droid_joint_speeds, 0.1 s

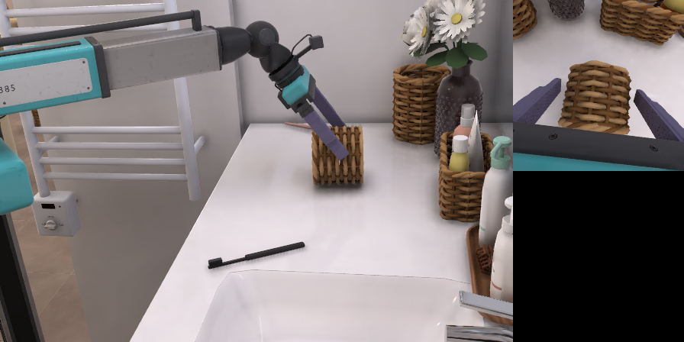R joints -80 89 198 -19 -60 36, 272 825 99, 37 44 -82, 76 -65 0, 128. Torso joints 700. Camera 1232 9 613, -77 48 -42, 56 83 -8

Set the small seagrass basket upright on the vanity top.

[0.03, -0.07, 0.030, 0.00, 0.08, 0.00, 0.00, 0.000]
